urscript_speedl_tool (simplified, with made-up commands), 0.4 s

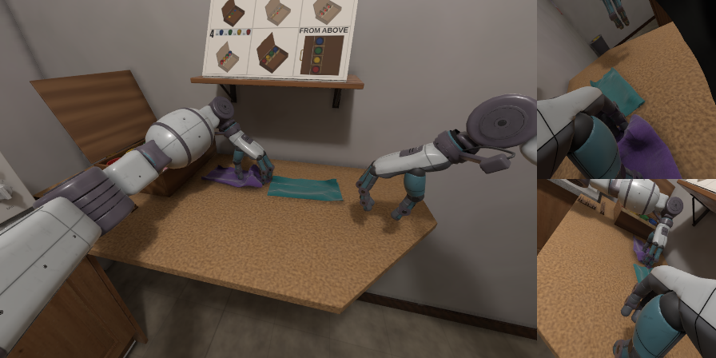R 269 320 394, 0 100 0, -80 0 60, 40, tips 21 28 153, 30 88 155, 6 88 154. L -61 407 677, 1 100 2, -95 1 30, 69, tips 21 -13 153, 29 -102 155, 6 -103 154. Base. Head 10 32. Camera 1328, 0 52 85, 100 0 0

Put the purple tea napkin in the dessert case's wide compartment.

right: speedl(in_tool([0.000, 0.000, 0.000, 0.00, 0.00, 0.00]), a=5)
right: rq_move(170)
right: set_thumb([0.000, 0.000, 0.000])
right: set_index([0.000, 0.000, 0.000])
right: set_middle([0.000, 0.000, 0.000])
left: speedl(in_tool([0.000, 0.000, 0.000, 0.00, 0.00, 0.00]), a=5)
left: rq_move(104)
left: set_thumb([0.000, 0.000, 0.000])
left: set_index([0.001, 0.000, -0.003])
left: set_middle([0.000, 0.000, 0.000])
set_base([0.000, 0.000, 0.000])
set_head([0.00, 0.00])
